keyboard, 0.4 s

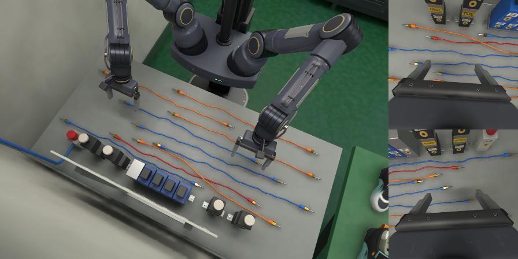R -282 884 445, -17 94 -31, -90 -2 44, 110. L 206 892 211, -17 92 -35, -91 0 42, 110. Base. Camera 1060, 0 94 35, 100 0 0

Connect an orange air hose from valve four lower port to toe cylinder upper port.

R> a2 f9 s3 k2 q1
